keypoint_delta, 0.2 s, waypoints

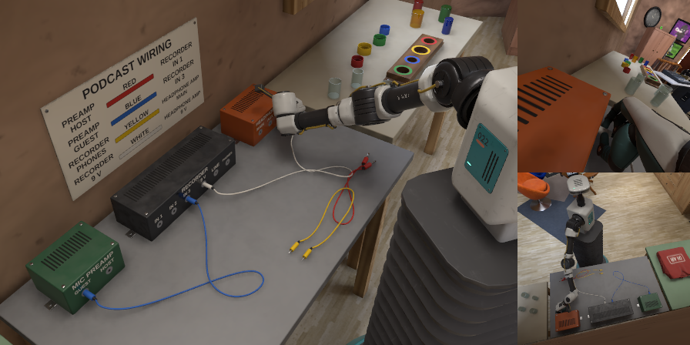R 84 1074 1464, -19 94 29, 54 -15 83, 0, tips 15 36 106, 18 56 108, 7 45 63, -10 43 56, -22 42 51. Base. Camera 1106, 0 67 74, 100 0 0

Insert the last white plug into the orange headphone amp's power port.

R501499501497501496501500504t500498500i500502500m500499501r500500500l500500500 B500500501
